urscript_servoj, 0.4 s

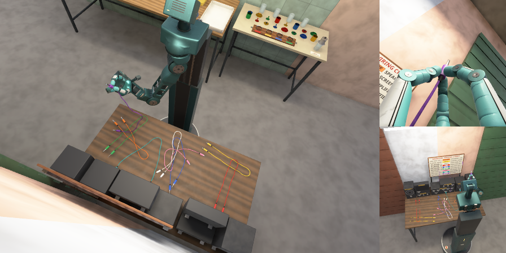R joints 58 20 128 120 -80 13, 407 -171 637, 67 13 73, -7 -97 24, 8, tips 0 -12 151, 9 5 150, -12 7 152. Torso joints 738. Base. Camera 831 304 1374, -47 -10 -88, -39 91 11
servoj([1.0134, 0.3431, 2.2264, 2.0946, -1.4014, 0.2301])
rq_move(242)
set_thumb([0.000, -0.012, 0.151])
set_index([0.009, 0.005, 0.150])
set_middle([-0.012, 0.007, 0.152])
set_torso([0.738])
set_base([0.000, 0.000, 0.0000])

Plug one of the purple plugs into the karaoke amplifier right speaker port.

servoj([0.9332, 0.1793, 2.1351, 2.1923, -1.6023, 0.0654])
rq_move(236)
set_thumb([0.001, 0.005, 0.142])
set_index([-0.019, -0.009, 0.127])
set_middle([0.016, -0.003, 0.134])
set_base([0.000, 0.000, -0.0003])
